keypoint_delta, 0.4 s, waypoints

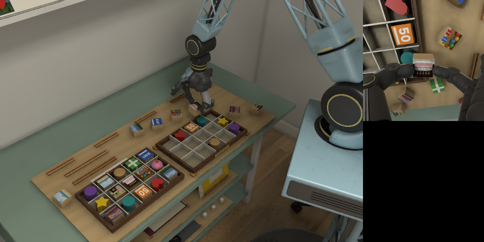R 72 892 1195, -2 100 4, -58 -4 81, 34, tips 0 -30 158, 30 114 165, 0 27 160, -30 114 165. Base. Camera 987, 1 63 78, 100 -2 0

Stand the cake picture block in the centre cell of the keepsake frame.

R512499462510499521480499466t500501500i500504497m500498499r500501500 B500500500
